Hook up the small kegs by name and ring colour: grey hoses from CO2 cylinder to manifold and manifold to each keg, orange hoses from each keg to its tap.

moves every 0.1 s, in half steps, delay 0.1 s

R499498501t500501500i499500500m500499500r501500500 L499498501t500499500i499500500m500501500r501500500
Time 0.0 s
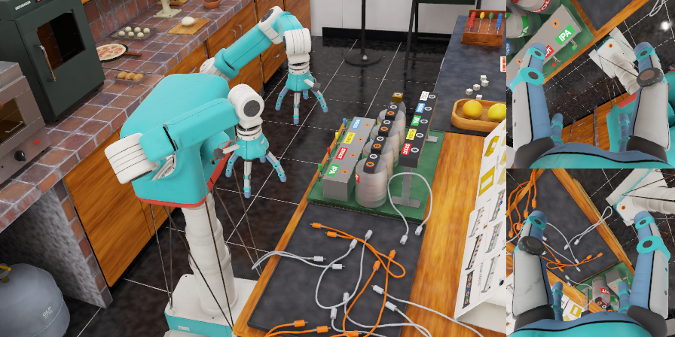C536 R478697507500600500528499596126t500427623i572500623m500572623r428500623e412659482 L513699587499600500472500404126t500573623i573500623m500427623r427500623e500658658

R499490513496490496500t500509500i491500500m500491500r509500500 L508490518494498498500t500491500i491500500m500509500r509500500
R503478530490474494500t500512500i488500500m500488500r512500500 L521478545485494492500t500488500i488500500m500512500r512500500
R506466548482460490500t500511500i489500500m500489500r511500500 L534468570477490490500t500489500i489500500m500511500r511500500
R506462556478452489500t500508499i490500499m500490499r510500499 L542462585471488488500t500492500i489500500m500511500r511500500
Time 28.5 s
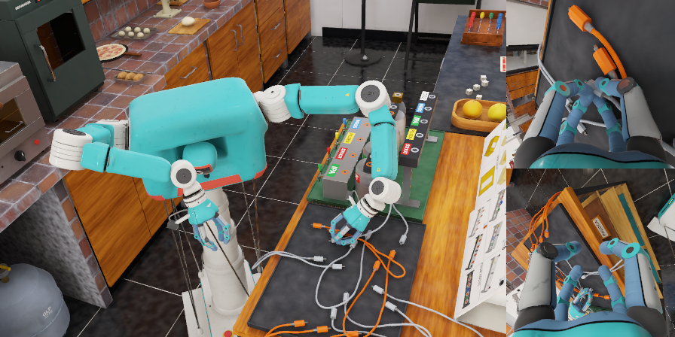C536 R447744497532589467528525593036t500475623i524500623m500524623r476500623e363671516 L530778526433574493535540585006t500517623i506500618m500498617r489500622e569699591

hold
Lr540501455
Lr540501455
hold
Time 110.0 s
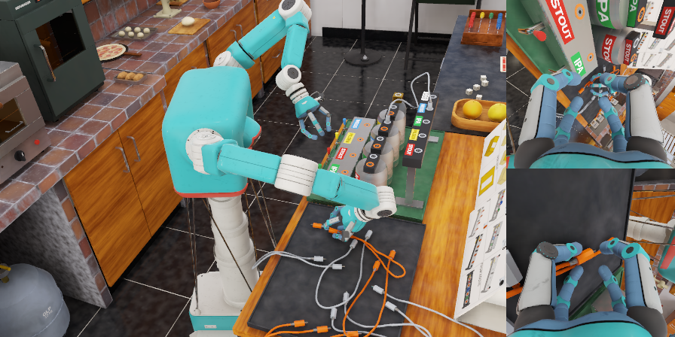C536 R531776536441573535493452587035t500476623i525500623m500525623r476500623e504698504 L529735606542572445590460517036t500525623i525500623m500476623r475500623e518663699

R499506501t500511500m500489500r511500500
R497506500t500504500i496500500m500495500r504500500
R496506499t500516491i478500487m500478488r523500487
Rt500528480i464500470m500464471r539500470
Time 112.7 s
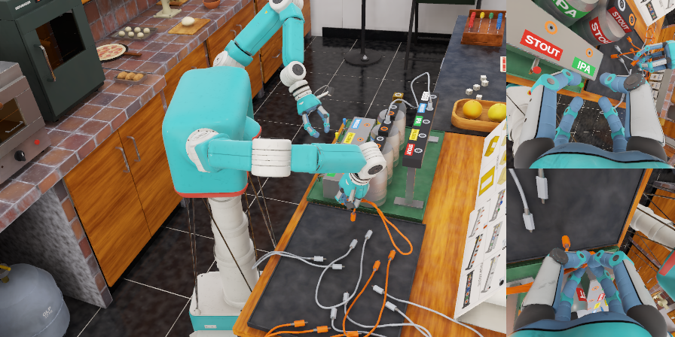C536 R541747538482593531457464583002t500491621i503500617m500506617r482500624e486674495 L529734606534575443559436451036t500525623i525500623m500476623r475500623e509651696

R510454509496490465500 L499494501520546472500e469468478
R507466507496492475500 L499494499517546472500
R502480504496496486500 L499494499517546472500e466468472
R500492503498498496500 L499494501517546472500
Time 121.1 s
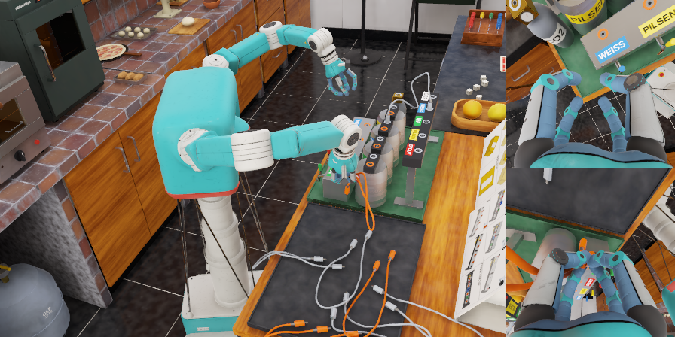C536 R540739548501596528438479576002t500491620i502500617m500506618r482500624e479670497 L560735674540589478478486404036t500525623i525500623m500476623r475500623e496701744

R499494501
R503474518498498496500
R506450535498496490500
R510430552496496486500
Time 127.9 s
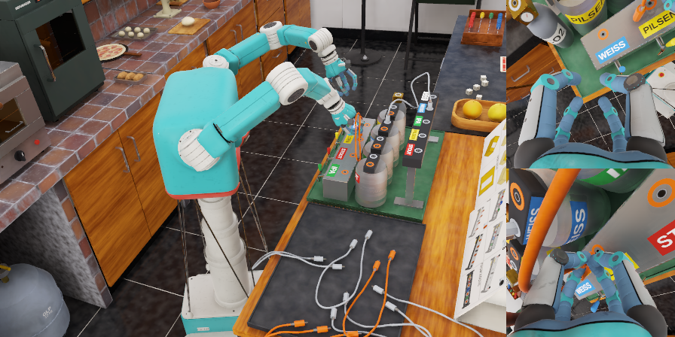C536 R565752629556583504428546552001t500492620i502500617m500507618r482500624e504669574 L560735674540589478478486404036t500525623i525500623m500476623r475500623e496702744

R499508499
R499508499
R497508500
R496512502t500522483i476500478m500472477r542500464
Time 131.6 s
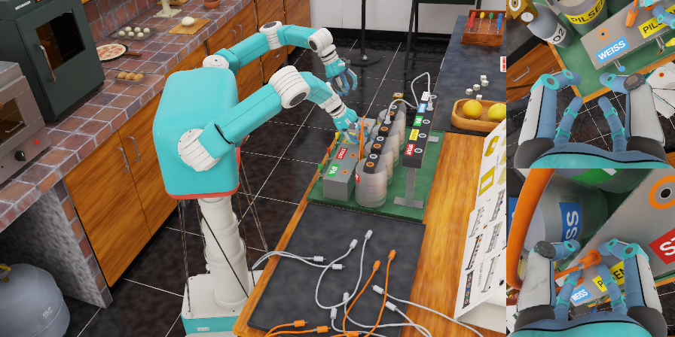C536 R566755629555584503428545552038t500471624i524500623m500522622r474500623e505672575 L560735674540589478478486404036t500525623i525500623m500476623r475500623e496702744

Rt500499500r501500500
R497496500t500501500m500504501
R497494500t500503500m500505502
R496490499t500504500m500505502
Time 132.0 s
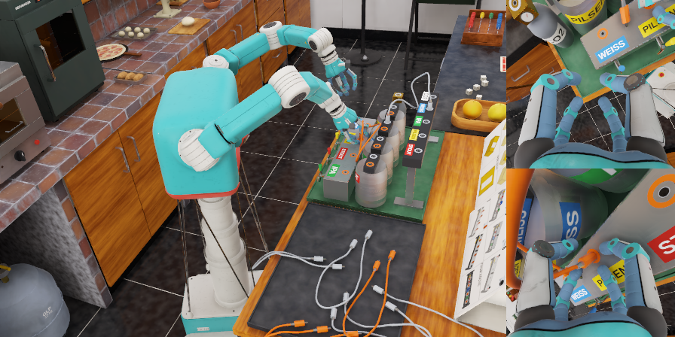C536 R566755629554584503428545552040t500470624i524500623m500523622r475500623e505672575 L560735674540589478478486404036t500525623i525500623m500476623r475500623e496702744

R483474498t500504500
R467454498m500501500
R453430496t500502499m500499499
R442412496m500498499
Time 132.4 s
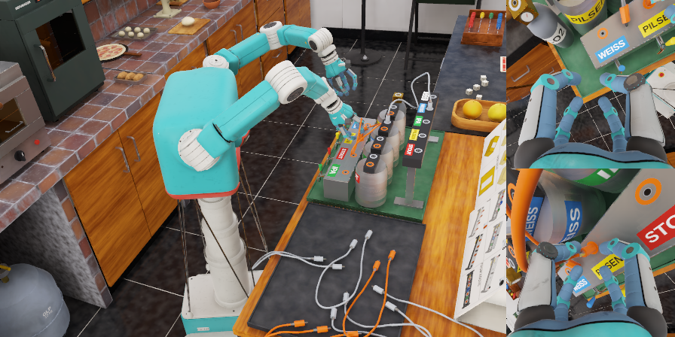C536 R559746628555584503428545552038t500475623i524500623m500526624r475500623e501664572 L560735674540589478478486404036t500525623i525500623m500476623r475500623e496702744

R437406495
R442412496
R453428496
R464446498
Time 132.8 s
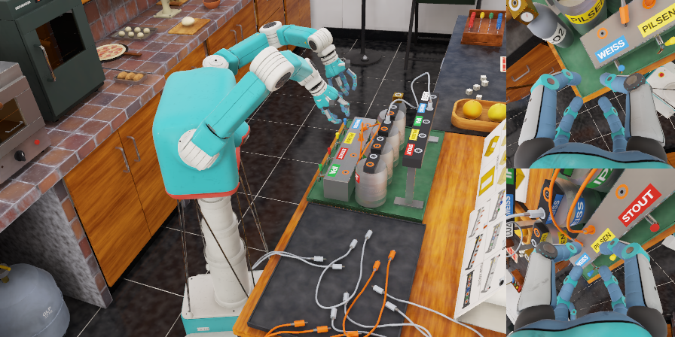C536 R547728627555584504428545552036t500475623i524500623m500525623r475500623e493651566 L560735674540589478478486404036t500525623i525500623m500476623r475500623e496702744

R482470500
hold
hold
hold
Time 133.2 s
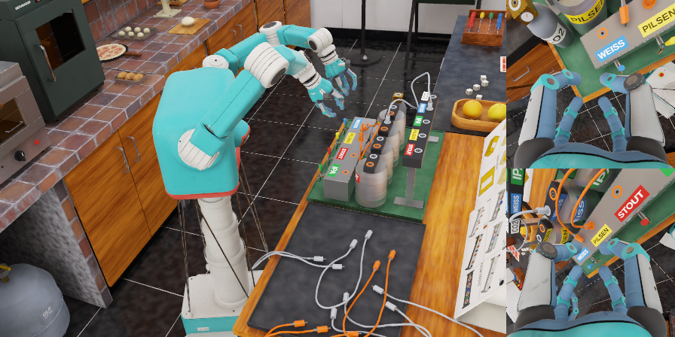C536 R545724627554584503427545552036t500475623i524500623m500525623r475500623e491649565 L560735674540589478478486404036t500525623i525500623m500476623r475500623e496702744

hold
hold
R492498476e489486485 L501496490498486506500
R484496451 L503496481494472510500
R482494436 L505496473494460513500
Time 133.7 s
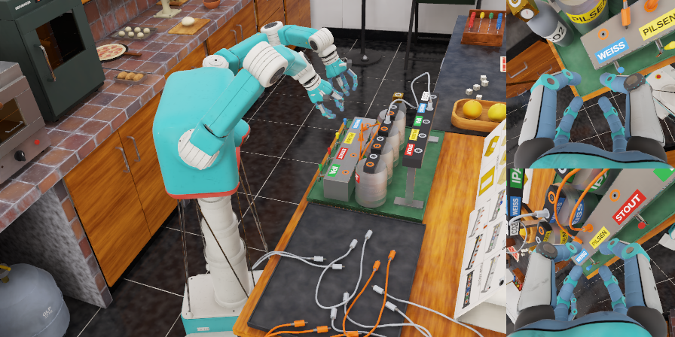C536 R543724622555584503427545552036t500475623i524500623m500525623r475500623e489647561 L561735672539590480488483402036t500525623i525500623m500476623r475500623e498701741

R482498433 L507496468492452515500
R484498443 L511494467491448516500
R486496458 L511496467491448516500
R492496476 L508496467494446513500
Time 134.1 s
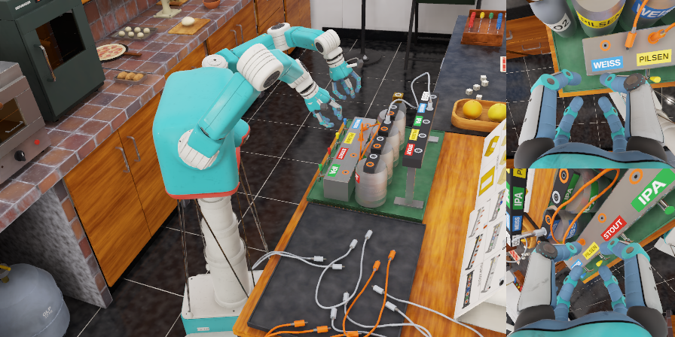C536 R541724611555584504427545552036t500475623i524500623m500525623r475500623e487645552 L562735666534593487523479405036t500525623i525500623m500476623r475500623e504700734

L506494466495446512500
L508494467495446512500
R499498501 L508496467495444512500
L509496465496444510500
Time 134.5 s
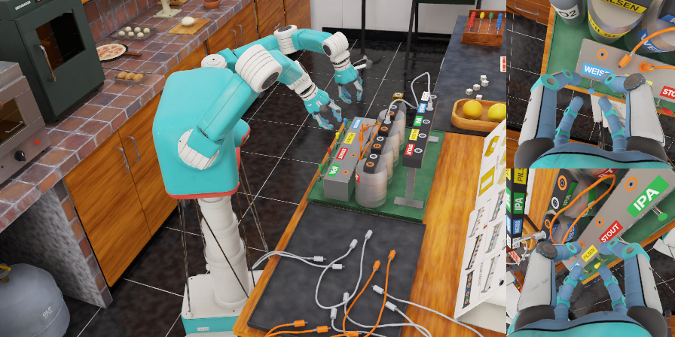C536 R540724609555584504427545552036t500475623i524500623m500525623r475500623e486644550 L564735659528596497561480423036t500525623i525500623m500476623r475500623e510698722

L508496464498446506500
L506496466499444504500
L508496467499444504500
L508496467499444504500
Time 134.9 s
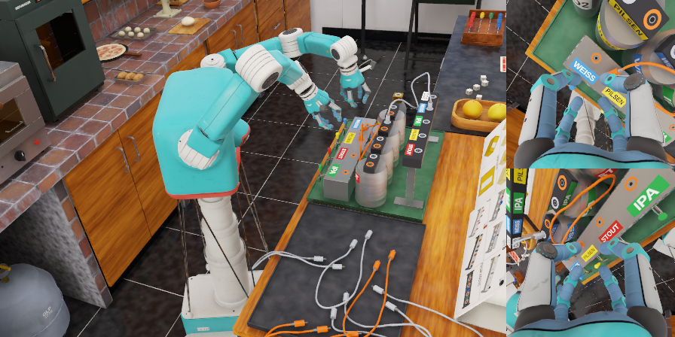C536 R540724609554584503427545552036t500475623i524500623m500525623r475500623e486644550 L567734651521598508591484461036t500525623i525500623m500476623r475500623e515696706

L508494467502444504500
L506496466503444503500
L508496464503446500500
L508498467504448498500
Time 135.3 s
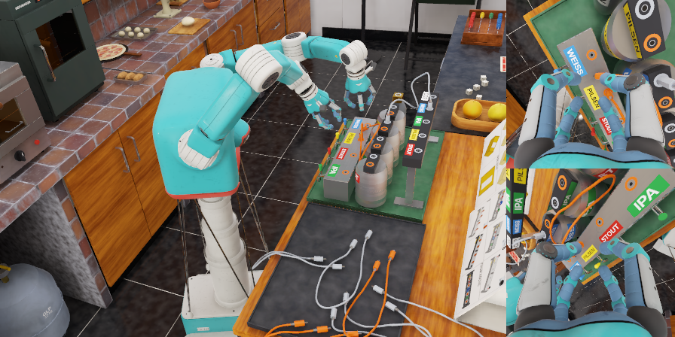C536 R540724609554584503427545552036t500475623i524500623m500525623r475500623e486644550 L569734644514598516599486497036t500525623i525500623m500476623r475500623e516695694

L507504474505450497500
L506520484504462498500
L507534495501478499500
L504526501501490499500
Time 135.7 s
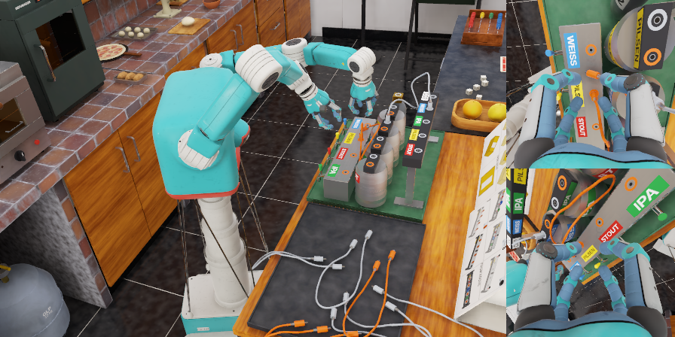C536 R540724609555584503427545552036t500475623i524500623m500525623r475500623e486644550 L571738640509597523594484529036t500525623i525500623m500476623r475500623e516696680

hold
hold
hold
L490520505497498500500
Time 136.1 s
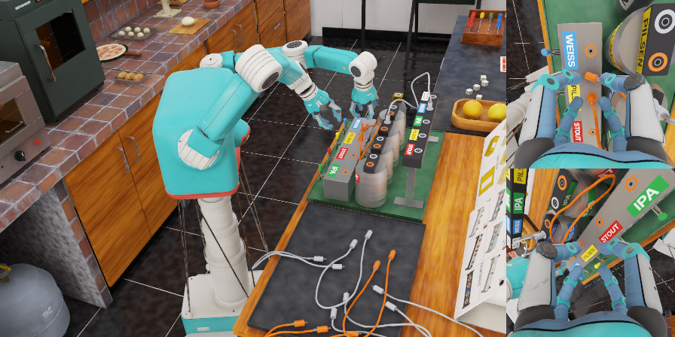C536 R540724609555584503427545552036t500475623i524500623m500525623r475500623e486644550 L571740640509597523594484530036t500525623i525500623m500476623r475500623e516697679

L485546508496496502500
L485558508495496503500
L489556506
L497540503499498501500
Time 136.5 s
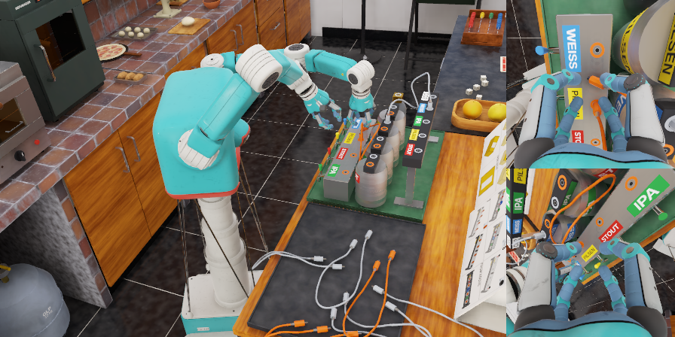C536 R540724609554584503427545552036t500475623i524500623m500525623r475500623e486644550 L569750641507598521593486533036t500525623i525500623m500476623r475500623e517702684

L506520500
L504506498
hold
hold
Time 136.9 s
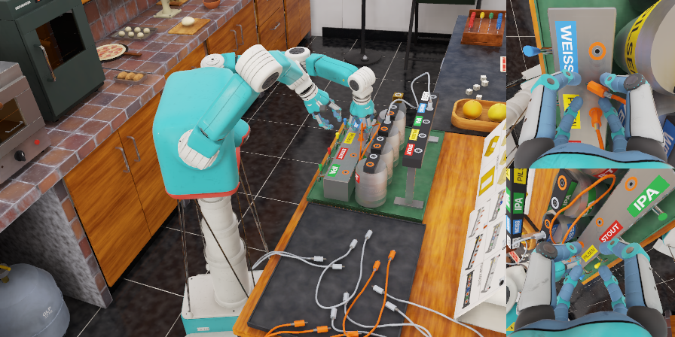C536 R540724609554584503427545552036t500475623i524500623m500525623r475500623e486644550 L569755641506598520593487534036t500525623i525500623m500476623r475500623e517706684

L500500500t500496500i496500500m500504500r504500500
L503502500t500488500i488500500m500512500r512500500
L501502499t500488500i488500500m500512500
L501500499t500495499i494500498m500506498r506500498
Lt500485491i478500487m500522486r523500486
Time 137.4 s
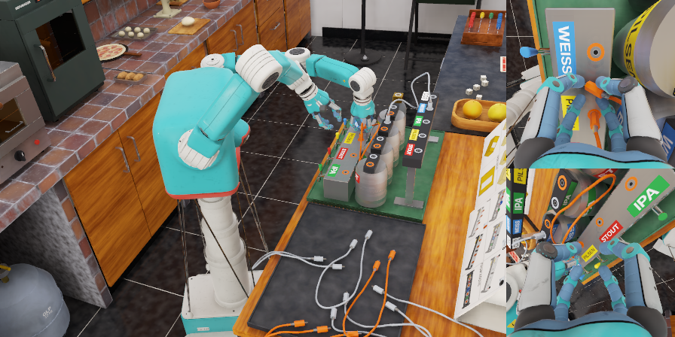C536 R540724609554584503427545552036t500475623i524500623m500525623r475500623e486644550 L570755641506598520593487534020t500517624i518500624m500483624r482500624e517706684

Lt500473479i466500470m500534469r537500468
Lt500468473i464500462m500536462r541500458
Lt500468472i469500468m500531469r541500457
Lt500468472i469500469m500529473
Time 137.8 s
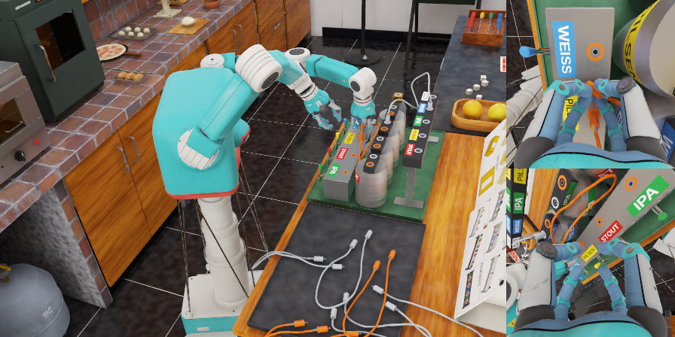C536 R540724609555584503428545552036t500475623i524500623m500525623r475500623e486644550 L570755641506598521593487534006t500515622i506500616m500495616r486500621e517706683

Lm500530469r540500458
hold
hold
hold
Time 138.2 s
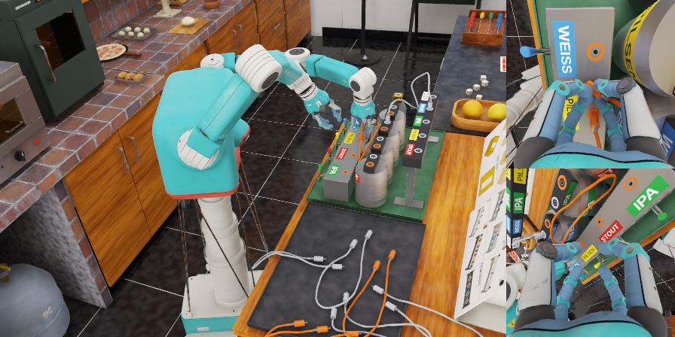C536 R540724609555584503427545552036t500475623i524500623m500525623r475500623e486644550 L570755641506598521593487534006t500514622i506500616m500495616r486500621e517706683

L499474501
L496444504
L492416506t500470475i471500471m500528472r539500462
L491398508499502499500t500475481i476500480m500524480r534501472
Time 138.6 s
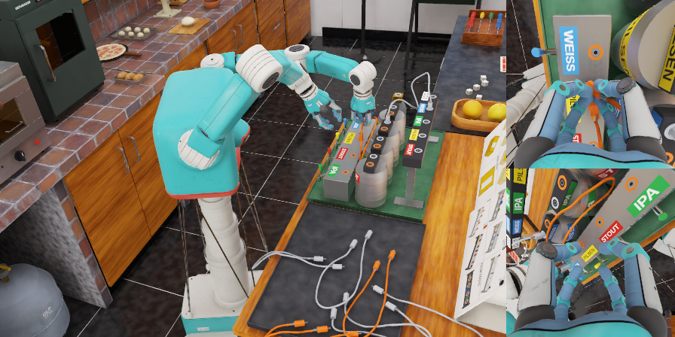C536 R540724609554584503427545552036t500475623i524500623m500525623r475500623e486644550 L570745642506598520593487534005t500514622i506500616m500496616r486500621e517700684

L496388507494504495500t500477483i479500483m500521483r531501475e491428510
L507390507487506488500r531501475e490434520
L523412501475510477500r532501475
L538442499466516469500
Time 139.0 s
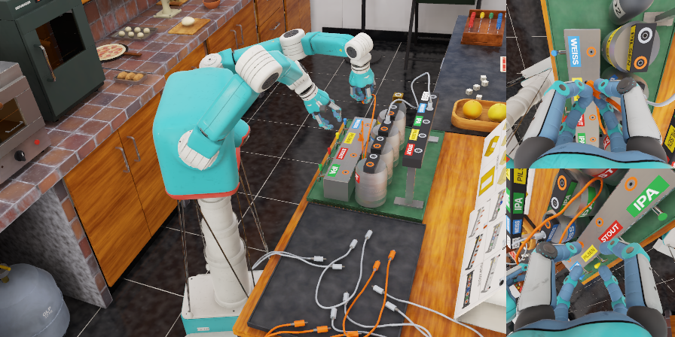C536 R540724609555584504427545552036t500475623i524500623m500525623r475500623e486644550 L572723642517598509593481531006t500515622i506500617m500496616r486500622e515688690

L545464500462518464500t500475481i477500480m500523480r533501472
L547474499462518461500r533501472
L547486496464518462500r533501472
L545500497465516464500m500523481r533501473
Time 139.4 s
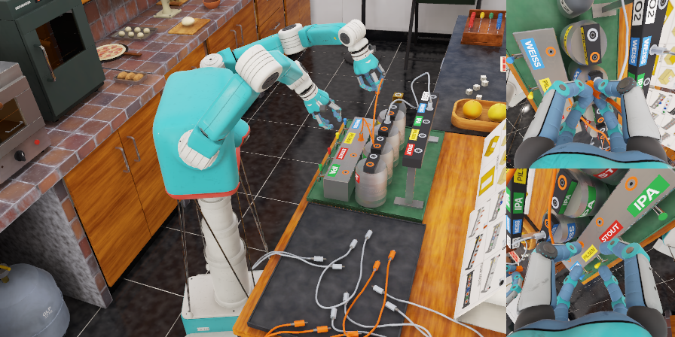C536 R540724609554584504427545552036t500475623i524500623m500525623r475500623e486644550 L582718641539590482590466526006t500515622i506500617m500496616r486500622e515690701

L538532493473512470500
L529558491482508481500t500473480i475500478m500524478r535501470
L518560492492504491500
L507546495498502496500
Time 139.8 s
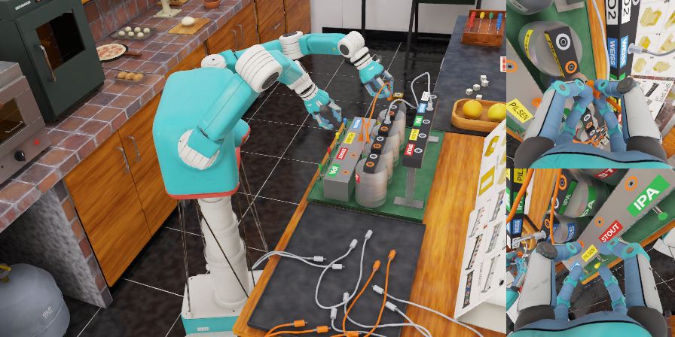C536 R540724609554584503427545552036t500475623i524500623m500525623r475500623e486644550 L590726639552577463585455526006t500515622i506500617m500496616r486500622e514701711

L501524499
hold
hold
Lr535501470
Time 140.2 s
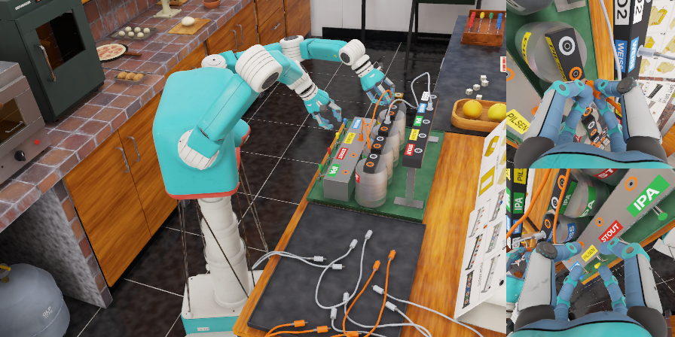C536 R540724609554584503427545552036t500475623i524500623m500525623r475500623e486644550 L591731639553576463585454526006t500515622i506500617m500496616r486500622e514705712

Lr535501470
Lr535501470
Lr535501470
Lr535501470
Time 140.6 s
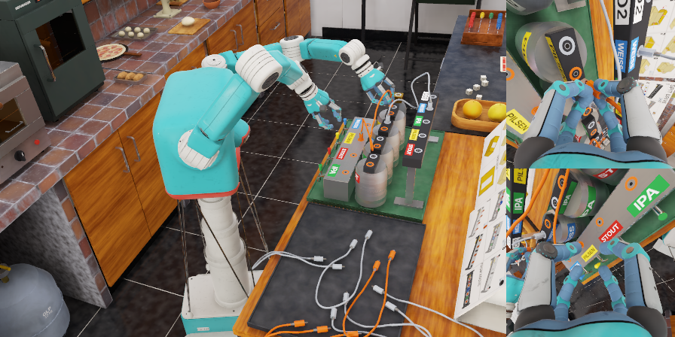C536 R540724609554584503427545552036t500475623i524500623m500525623r475500623e486644550 L591731639553577463585454526006t500515622i506500617m500496616r486500622e514705712

Lr535502470
Lr535502470
Lr535502470
Lr535502470
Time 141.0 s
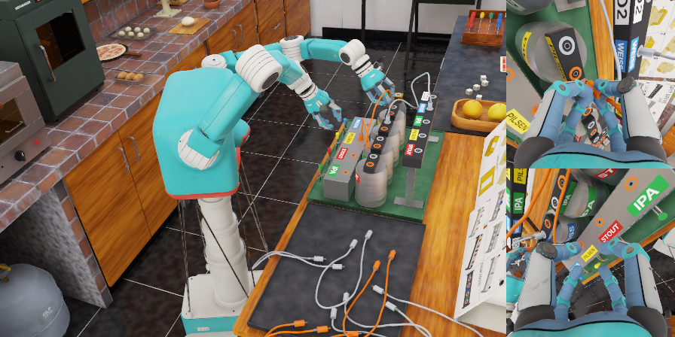C536 R540724609554584503427545552036t500475623i524500623m500525623r475500623e486644550 L591731639552577463585454526006t500515622i506500617m500496616r486500622e514705712

Lr535502470
Lr535502470
Lr535502470
Lr535502470
Lr535502470
Lr535502470
Lr535502470
Lr535502470
Lr535502470
Lr535502470
L497498500499500501500r535502470
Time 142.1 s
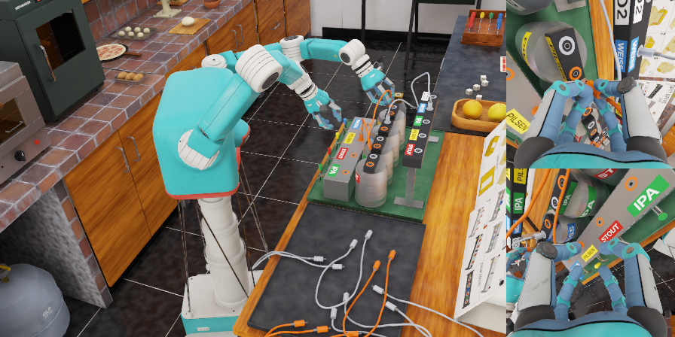C536 R540724609554584503427545552036t500475623i524500623m500525623r475500623e486644550 L591731639552577463585454526006t500515622i506500617m500496616r486500622e514705712

L502508504502500510500r535502470
L505518510507500517500r535502470
L503518505506500514500r535502470
L500514503r535502470
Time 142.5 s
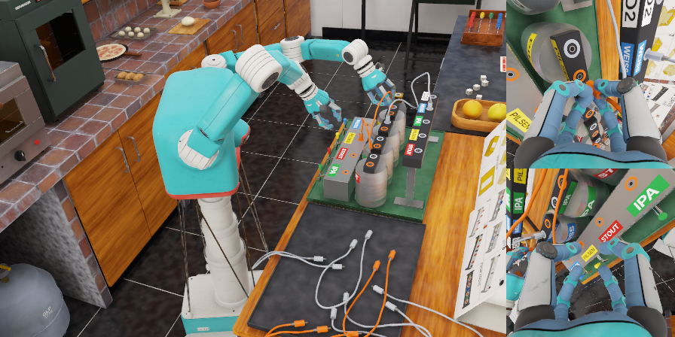C536 R540724609554584503427545552036t500475623i524500623m500525623r475500623e486644550 L592734640546581465588460525006t500515622i506500617m500496616r486500622e515705708

L497510500r535502470
L497508500r535503470
L499508501r535503470
L499510501r535503470
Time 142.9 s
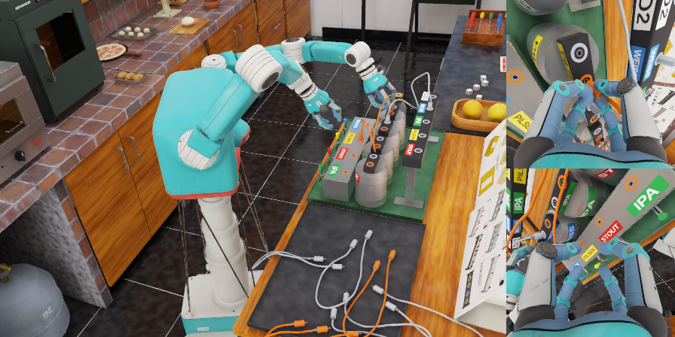C536 R540724609554584503427545552036t500475623i524500623m500525623r475500623e486644550 L592737640545582465589461525006t500515622i506500616m500496616r486500622e515706708

L499514501t501471476i472500473m500527474r538502465
L499518501t501468472i469500468m500530468r540502459
L499518501t501468472r540502459
Lt501469473r540502459
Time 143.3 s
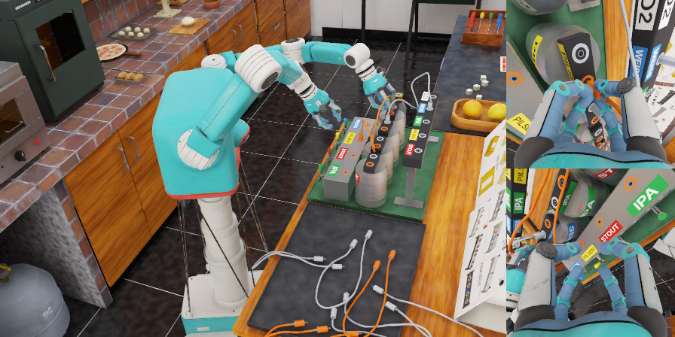C536 R540724609555584504428545552036t500475623i524500623m500525623r475500623e486644550 L591738640546581465588460525005t500514621i505500616m500496616r486500621e515707709

Lt501469473r540502460
Lt501469473r540502460
Lt501469473r540502460
L501520501t501469473r540502460
L503526503t501469473r540502460
L503534503502500504500t501469473m500530469r540502460
